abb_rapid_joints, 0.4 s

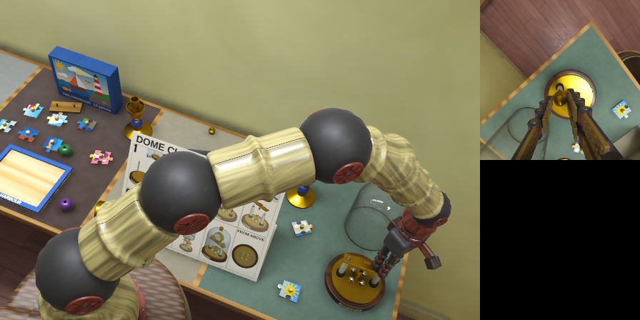R joints 63 47 24 69 1 40 -102, 348 -616 139, 0 0 -100, -63 78 0, 28. Torso joints 388. Base. Camera -265 -241 1245, 61 3 -79, 15 -98 9
MoveAbsJ [62.9,46.9,23.5,69.2,0.6,40.2,-102.2], vmax, fine, tool0;
g_MoveTo 28.0;
Set_torso [387.9];
Set_base [0.0,0.0,0.0];

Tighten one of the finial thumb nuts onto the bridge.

MoveAbsJ [62.9,48.1,20.8,71.0,0.5,40.0,-119.1], vmax, fine, tool0;
g_MoveTo 28.6;
Set_base [0.0,0.1,0.0];
